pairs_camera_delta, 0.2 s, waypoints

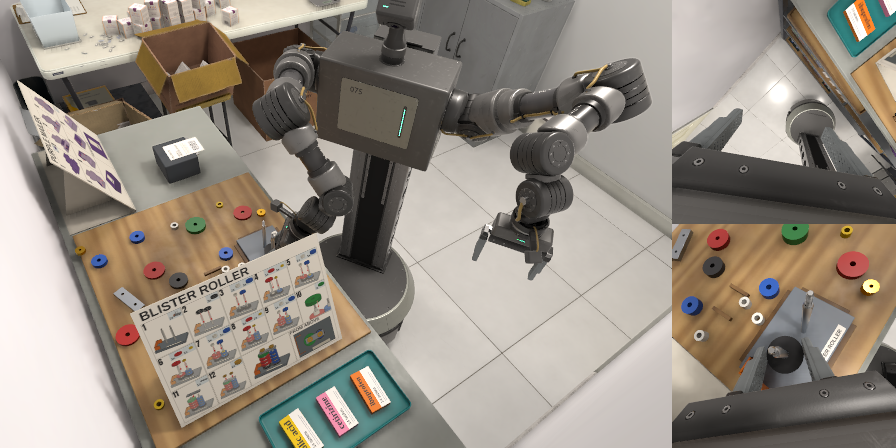R -175 67 1280, -62 43 66, 19 -73 66, 48. L 362 86 997, -8 66 75, -93 -33 19, 110. Base. Camera 1090, 8 -66 -75

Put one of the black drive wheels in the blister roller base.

R: position x=-2 y=+16 z=+18 rotation rx=-0.2 ry=+0.0 rz=+0.0 grip=-10 | L: position x=+0 y=+0 z=+0
